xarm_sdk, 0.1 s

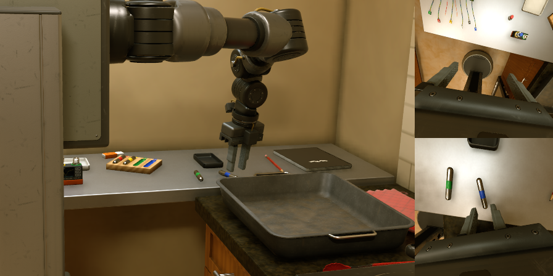R 508 -606 42, 16 6 -98, 36 -93 0, 30. L 457 -9 313, 0 0 -100, 0 -100 0, 110. Camera -1141 8 537, 93 -30 -23, -30 -95 4
right.set_servo_cartesian([507.7, -606.0, 42.5, -179.9, -10.0, 21.0])
right.set_gripper_position(229)
left.set_servo_cartesian([457.0, -8.9, 312.7, -180.0, 0.0, 0.0])
left.set_gripper_position(850)

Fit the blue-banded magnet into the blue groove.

right.set_servo_cartesian([512.2, -607.1, 25.8, -180.0, -10.1, 21.1])
left.set_servo_cartesian([457.3, -8.8, 312.6, -180.0, 0.0, 0.0])
